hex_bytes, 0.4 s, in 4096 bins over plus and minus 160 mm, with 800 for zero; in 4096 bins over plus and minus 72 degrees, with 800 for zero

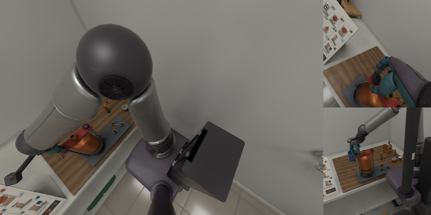R -453 521 94, 1 100 0, -97 1 24, 41, tips 15 19 124, 24 75 125, 7 75 125, -10 40 66, -21 39 60. Base. Camera 1548, 0 86 51, 100 0 0

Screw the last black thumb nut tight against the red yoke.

7FC8018088027FF5AB92F800800800800800800800800800800800800800800800800800800
